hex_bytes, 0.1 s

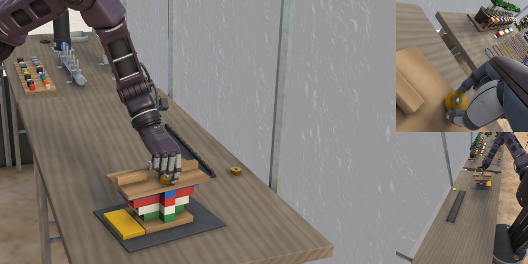R -56 552 1187, 0 100 0, 67 0 -74, 14, tips 12 21 105, 13 58 105, 6 38 52, -9 36 47, -18 35 43. Base. Camera 676, 1 35 94, 100 -2 0

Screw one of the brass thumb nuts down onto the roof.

8098038027FB7FC63BCA38047DF80180581D801800800800800800800800800800800800800
